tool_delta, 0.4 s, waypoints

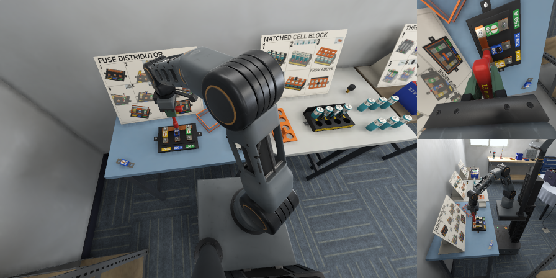R -151 502 420, 0 100 -1, 1 -1 -100, 20. Base. Head -4 60. Camera 649, 0 87 50, 100 0 0

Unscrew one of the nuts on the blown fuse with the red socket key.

R500500507501500507482 B500500500 E501500
